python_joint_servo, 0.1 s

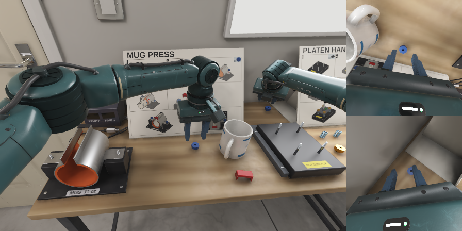R joints 91 44 -97 59 -121 63 64, 684 -461 57, 49 -41 -77, -64 -77 -1, 42. L joints 98 -10 -98 59 102 -87 71, 484 -110 59, 0 0 -100, -7 100 0, 42. Torso joints 266. Base. Head -5 36. Camera 116 -8 410, 81 -7 -59, -9 -100 0
right.servo_j([1.586, 0.771, -1.695, 1.024, -2.117, 1.108, 1.122])
right.gripper.move(0.042)
left.servo_j([1.715, -0.168, -1.710, 1.022, 1.776, -1.510, 1.240])
left.gripper.move(0.042)
torso.move(0.266)
base.move(0.000, 0.000, 0.000)
head.move(-0.089, 0.629)

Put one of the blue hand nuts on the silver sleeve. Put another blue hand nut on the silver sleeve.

right.servo_j([1.578, 0.824, -1.692, 1.067, -2.122, 1.086, 1.124])
left.servo_j([1.687, -0.171, -1.719, 1.018, 1.759, -1.485, 1.238])
